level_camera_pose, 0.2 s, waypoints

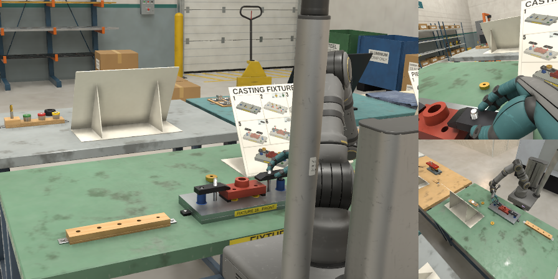R 193 496 1406, -75 58 -32, -44 -8 89, 22, tips 13 22 104, 20 54 105, 6 58 105. Base. Camera 578, 1 28 96, 100 -2 0
R548624602425558468456492589022t500500500i500500500m500500500 B500500500

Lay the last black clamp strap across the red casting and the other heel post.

R548625602425558468456492589008t502519494i498491497m499489496
